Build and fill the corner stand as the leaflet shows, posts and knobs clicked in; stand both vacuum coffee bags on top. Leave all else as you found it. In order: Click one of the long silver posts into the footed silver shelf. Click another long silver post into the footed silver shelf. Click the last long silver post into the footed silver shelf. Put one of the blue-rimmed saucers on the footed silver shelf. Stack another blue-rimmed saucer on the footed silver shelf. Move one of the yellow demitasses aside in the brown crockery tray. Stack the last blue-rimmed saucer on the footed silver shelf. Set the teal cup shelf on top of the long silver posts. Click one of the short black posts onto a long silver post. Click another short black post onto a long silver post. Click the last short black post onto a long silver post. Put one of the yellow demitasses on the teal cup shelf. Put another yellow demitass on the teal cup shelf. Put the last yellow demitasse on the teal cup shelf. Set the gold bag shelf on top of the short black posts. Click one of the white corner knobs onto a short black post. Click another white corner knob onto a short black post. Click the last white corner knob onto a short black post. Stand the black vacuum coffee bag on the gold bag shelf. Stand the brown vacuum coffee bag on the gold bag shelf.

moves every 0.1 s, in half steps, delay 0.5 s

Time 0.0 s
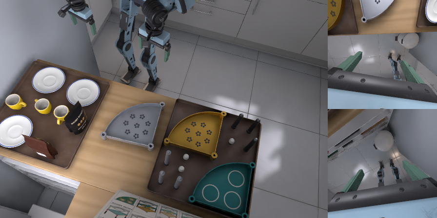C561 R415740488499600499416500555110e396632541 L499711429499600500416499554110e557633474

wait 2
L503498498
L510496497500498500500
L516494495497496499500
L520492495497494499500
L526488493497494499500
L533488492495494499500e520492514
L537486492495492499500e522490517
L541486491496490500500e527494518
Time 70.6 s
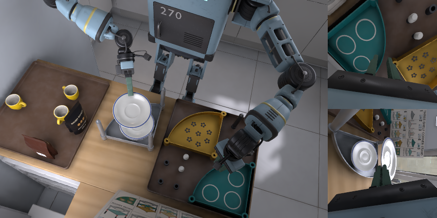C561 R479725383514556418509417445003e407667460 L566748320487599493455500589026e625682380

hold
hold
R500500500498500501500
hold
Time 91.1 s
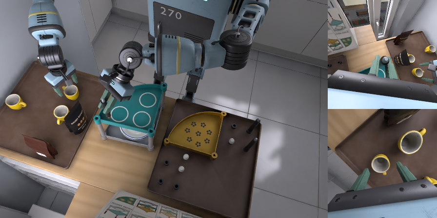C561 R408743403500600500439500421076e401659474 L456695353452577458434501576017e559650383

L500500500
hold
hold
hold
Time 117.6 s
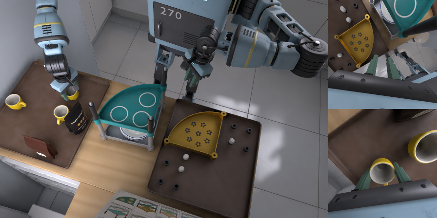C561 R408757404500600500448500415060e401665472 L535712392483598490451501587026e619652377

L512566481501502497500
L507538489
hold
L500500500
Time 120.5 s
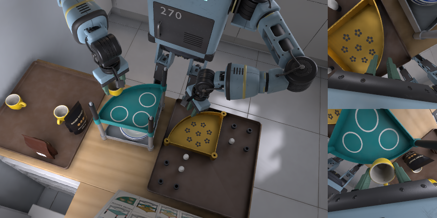C561 R467705378500600501423501437060e425639445 L542749381488599493455501589026e621671377

R526498471
R507504491500502500500
hold
hold
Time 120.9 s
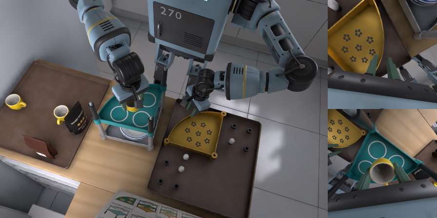C561 R484705362500600500416501446060e445642431 L542749381488599493455501589026e621670377

hold
hold
hold
hold
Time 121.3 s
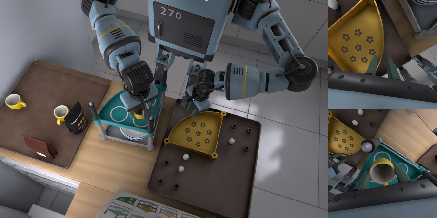C561 R489705357501600500414501449060e455645426 L541749381488599493455501589026e621671377

hold
hold
R499500498
hold
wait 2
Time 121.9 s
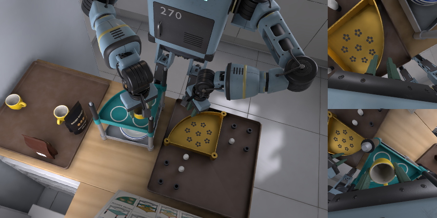C561 R489705357501600500414501448060e455645426 L541749381488599493455501589026e621670377

R501520502
R501540502
R499544503
R499532503
R500526500
R500520500
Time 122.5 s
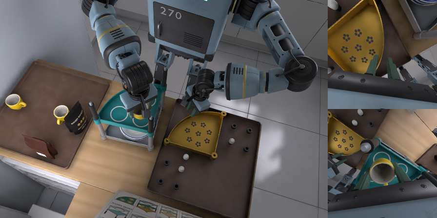C561 R489705356501600500414501448060e455645426 L541749381488599493455501589026e621670377

R500512500
hold
hold
hold
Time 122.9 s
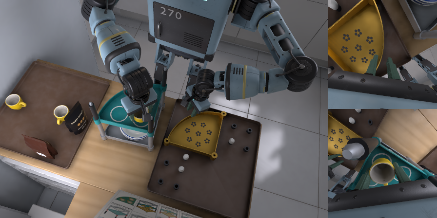C561 R489713357501600500414501448060e454649425 L541749381488599493455501589026e621670377

R500506500
R500502500500500500510
hold
R500498500
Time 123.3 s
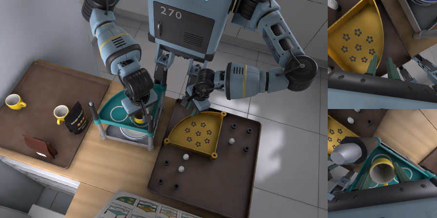C561 R489715357500600500414500448060e454650425 L542749381488599493455501589026e621670377

R501496502
R501494502
R500468500
R495440504500500500506e501466508
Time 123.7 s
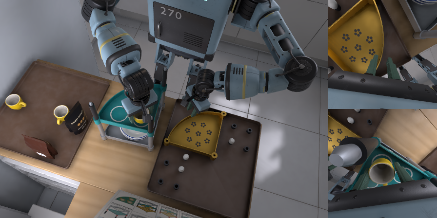C561 R489715357500600500414500448070e454650425 L542750381488599493455501589026e621671377

R475440524500498500500e470454524
R450460550500496500500e435460537
R428482565502494499500e410470550
R416492569500494500500e407478559
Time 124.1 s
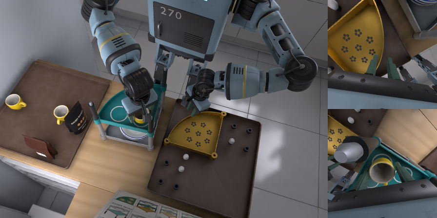C561 R489714357500600500414500448070e454650425 L542749381488599493455501589026e621670377

R406500564500494500500e410490562
R402498553500494500500e421494563
R396504542502494499500e431504557
R393502533503494501500e440508552
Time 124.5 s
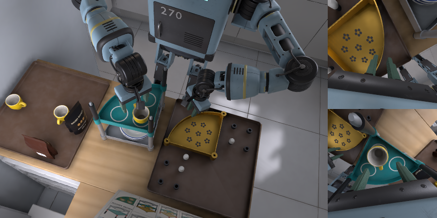C561 R482703364500600499415500447076e447642430 L542750381488599493455501589026e621670377

R391500527501494502500e446508551
R392508524500494500500e453514547
R394516519500494500500e461518544
R397534514e467526533
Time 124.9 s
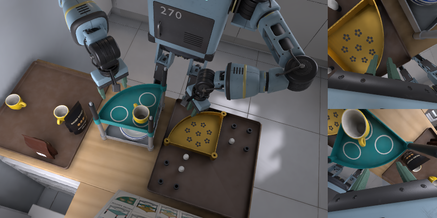C561 R462703377500600499418500443076e428639443 L542749381488599493455501589026e621670377

R407558506501496502500e475536518
R416574497501496502500e483544506
R429582487500496500500e492546495
R436590487500496500500e499550485
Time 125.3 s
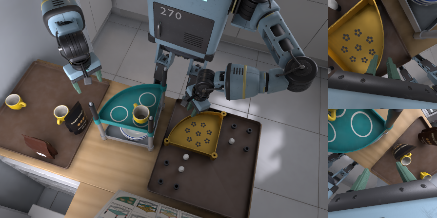C561 R439704382500600499421500439076e416641454 L541749380488599493455501589026e621671376

R440596486e501554480
R441588483498498501500e508552480
R451582488
R464558488498498501500
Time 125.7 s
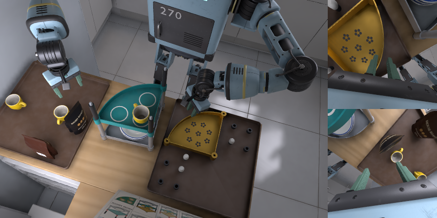C561 R419716383500600500422500437076e410648459 L541749380488599493455501589026e621671377

R481534494
hold
R499500498
hold
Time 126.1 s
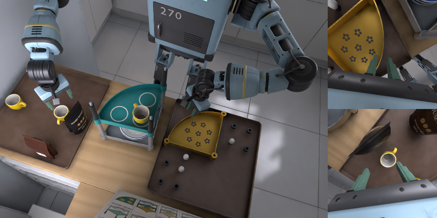C561 R406736380500600500424501435076e411660455 L542750381488599493455501589026e621671376

hold
hold
hold
R500518500500498500500
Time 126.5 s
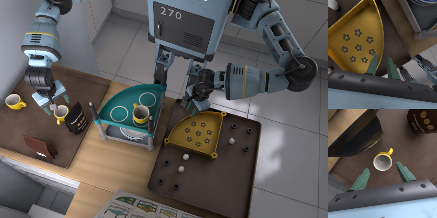C561 R403742379500600500424500435076e412665453 L541749381488599493455501589026e621670377

R500538500
R502550499500496500500
R501548497
R499544498501498502500
R499540498501498502500
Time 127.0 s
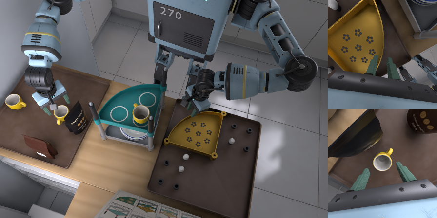C561 R402742379500600500424500435076e412665452 L541749381488599493455501589026e621670377

R501524497500498500500
R500508500
hold
R500500500500500500460
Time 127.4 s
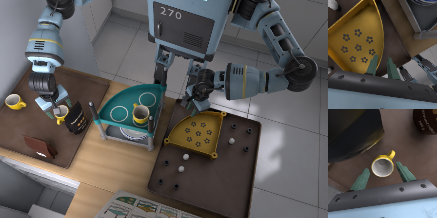C561 R403751378500600500426500433076e413671451 L541749381488599493455501589026e621670377

R500500500500500500460
R500500500500500500460
R500500500500500500490
R500500500500500500490
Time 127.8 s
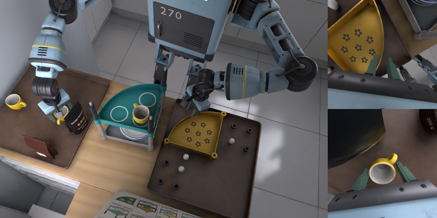C561 R403757378500600500427500432076e415674449 L541749381488599493455501589026e621670377

R500500500500500500490
hold
hold
hold
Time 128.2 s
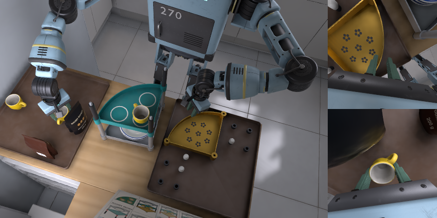C561 R403757378500600500427500432060e415674449 L542749381488599493455501589026e621670377

hold
hold
hold
R501500502
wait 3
R500478500e498480501
R503454501502504499500
R510436503500512500500
R521432510499520498500
R530424512499528498500
R535416515502534499500e487442522
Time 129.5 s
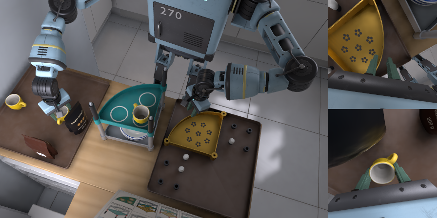C561 R403757378500600500427500432060e415674450 L542749381488599493455501589026e621670377

R540412515502538499500e490440520
R542414515502538499500e495446521
R542414515500538500500e497450522
R540416515500538500500e499452520
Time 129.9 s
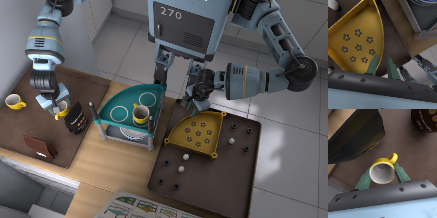C561 R405745379500600500421500438060e412666453 L542749381488599493455501589026e621670377

R539426514502538499500e503458514
R537438508502538499500e506464506
R538446499500538500500
R537464497500538500500
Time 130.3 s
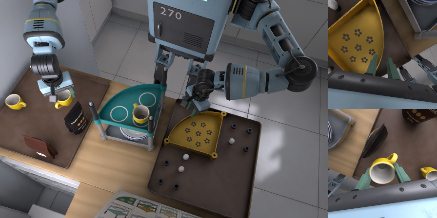C561 R413727382500600500408500461060e409654458 L542749381488599493455501589026e621671377

R535480491500538500500
R533490486499538498500
R534498483499538498500
R534498483500538500500e520488478
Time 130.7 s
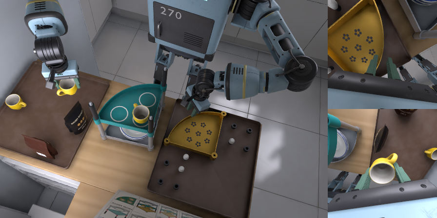C561 R421711385500600500401500489060e410645461 L541749381488599493455501589026e621670377

R534498483500538500500e522486477
R534498481500538500500e522490477
R534500481500538500500e522492477
R532500484500538500500
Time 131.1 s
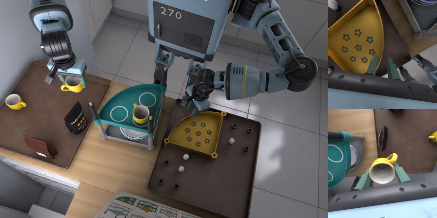C561 R429705383500600500402501517060e413642459 L542749381488599493455501589026e621670377

R532500484500538500500
R534498483500538500500
R534500483500538500500
R534500481500538500500
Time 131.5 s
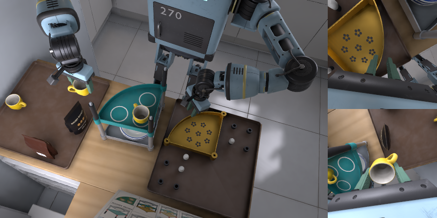C561 R436705380501600499410501544060e417639454 L542749381488599493455501589026e621670377

R534500481500538500500e527490480
R534500483500538500500e527490482
R534498483500538500500e527492482
R532498484500538500500e527494482
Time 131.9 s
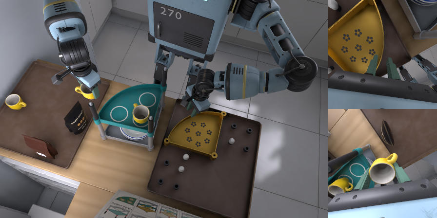C561 R443705376500600499427501568060e421638449 L541749381488599493455501589026e621671377

R532502484500538500500e527496480
R534500481500538500500e527496482
R534500481500538500500e529496481
R534498483498538501500
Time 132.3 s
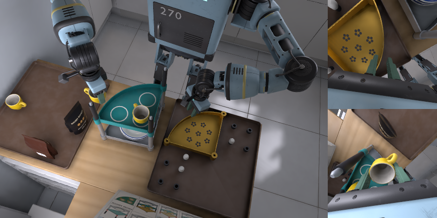C561 R451705372500600499449501586060e427637445 L541749381488599493455501589026e621671377

R534498483498536501500
R532502484500536500500
R529512485502532499500
R523524487500526500500
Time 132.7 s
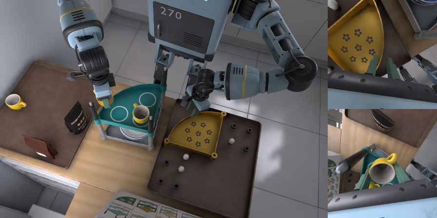C561 R458705369500600500475500597060e433636440 L541750381488599493455501589026e621671377

R512534493500516500500
R504540499
R500538500
R500528500e501506497
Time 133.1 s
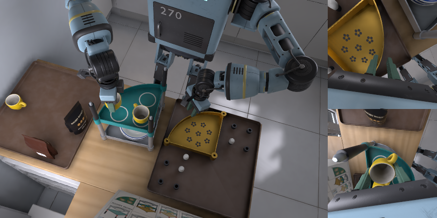C561 R465705365500600499503501600060e439635436 L542749381488599493455501589026e621670377

R500514500
R501508502
hold
hold
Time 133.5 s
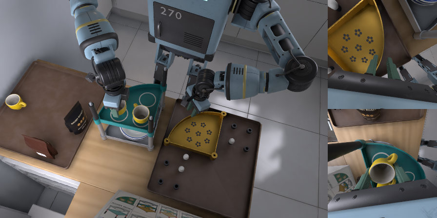C561 R469712363500600499516501599060e442639433 L542749381488599493455501589026e621670377

R499500498500500500500 L500502500
hold
hold
L499498498
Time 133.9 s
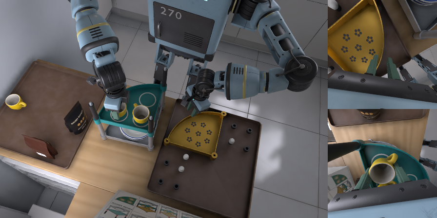C561 R469715363500600499516501599060e442639433 L542749381488599493455501589026e621671377

R500500500500500500510
hold
hold
hold
hold
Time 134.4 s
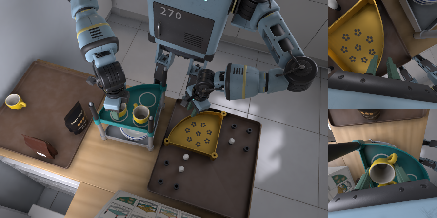C561 R468715363500600499516501599060e442640433 L542750381488599493455501589026e621671376

R501480502
R501454502500500500506
R491434510499498503500
R476426522499498504500
R457424535501496508500e480448539
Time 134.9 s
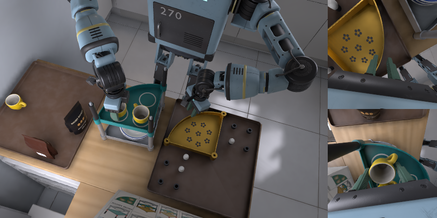C561 R468715363500600499516501599070e442640433 L542750381488599493455501589026e621671376

R442428546502496512500e475444549
R434432552501496515500
R427436552501494515500
R417454552502494516500e451484554
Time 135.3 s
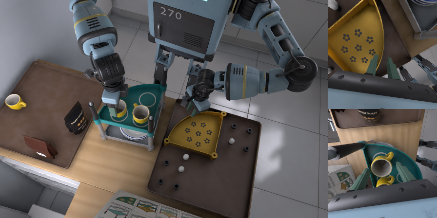C561 R467705364499600499515502599076e441635435 L542750380488599493455501589026e621671376

R406476547502494518500
R402508535502494518500e447518541
R403534525500494517500e449532529
R406556517502494516500e454540521
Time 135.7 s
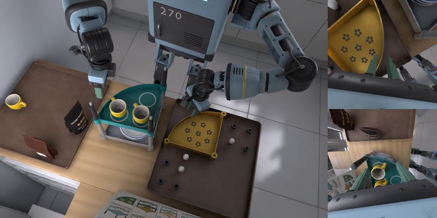C561 R455689374490599499512503599076e436624445 L542750381488599493455501589026e621671376

R410562511501494515500e459546515
R412568509501496515500e460554512
R412566509499496515500e461556514
R414564508499496515500
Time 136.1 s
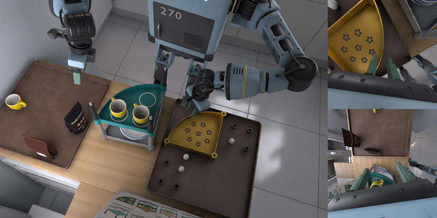C561 R435687383477597499507503600076e425623456 L542750381488599493455501589026e621671377

R414568510501494515500e469554513
R414564508501494515500e473552514
R412566511500496513500
R412564509498496513500e479550514
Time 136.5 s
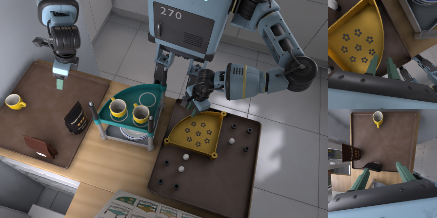C561 R415700386467594498503503600076e415634460 L542750380488599493455501589026e621671377

R414566510499494515500e481552513
R414566510499494515500
R412566509501496515500
R412564509501496515500
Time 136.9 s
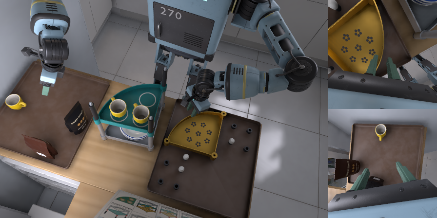C561 R396714388457590498499502600076e409645463 L542750381488599493455501589026e621671376

R414564508499494515500e494552502
R424556508498494513500
R439548507500496511500
R463526503
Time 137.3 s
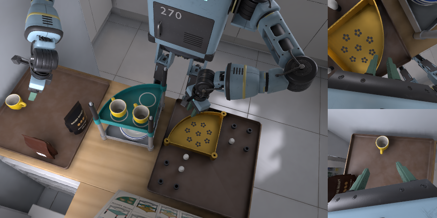C561 R378728390448585496495502600076e405655465 L541750381488599493455501589026e621671377

R485512501
R499500498
hold
hold
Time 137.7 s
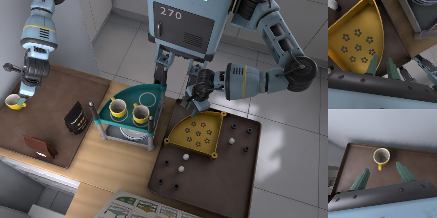C561 R360741392440580494491501600076e404665465 L541750381488599493455501589026e621671377

hold
hold
hold
hold
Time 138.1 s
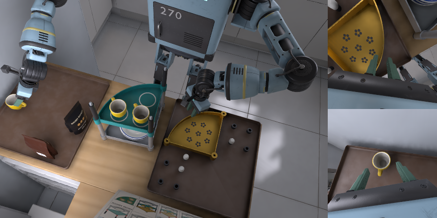C561 R357744392439579494491501600076e404668464 L542750381488599493455501589026e621671377

hold
R500498500
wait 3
R487516498
R473532495501498502500
R468542495
R468538495500498500500
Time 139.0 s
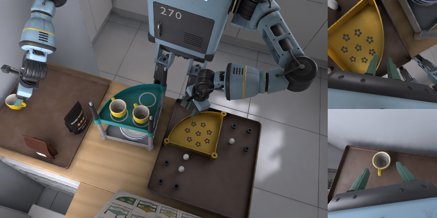C561 R357743392439579494491501600076e404668464 L542750381488599493455501589026e621671377

R469536496500496500500
R473532497
R484520497
hold
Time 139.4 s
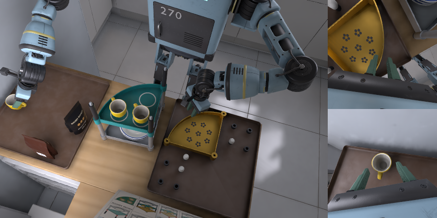C561 R353748391439579494490500599076e405671463 L542750381488599493455501589026e621671377

hold
R500500500500500500460
R500500500500500500460
R500500500500500500460
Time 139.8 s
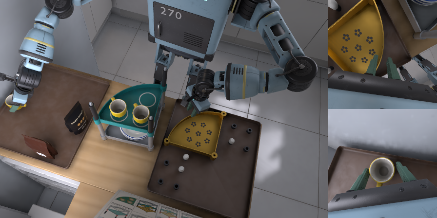C561 R347755391439579493488500599076e408678459 L541750381488599493455501589026e621671377

R500500500500500500490
R500500500500500500490
R500500500500500500490
hold
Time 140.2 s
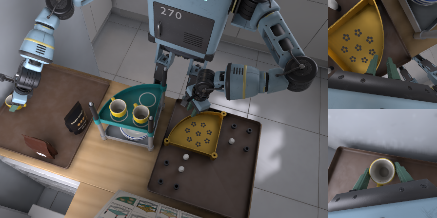C561 R347755390439579493488500599061e409679458 L542750381488599493455501589026e621671377

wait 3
R500478500
R504456499502498499500
R520440497502492499500e481450524
R541440496500482500500e475442537
R561436493500472500500
R575432490500464500500
R583430487500462500500
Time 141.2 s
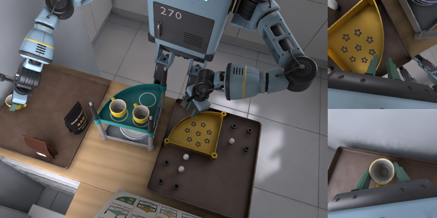C561 R347754390439579493488500599060e408678459 L541750381488599493455501589026e621671377

R585430488500462500500
R584428486501460497500e489460540
R583428487502460499500e493462534
R587428488500460500500e496466529
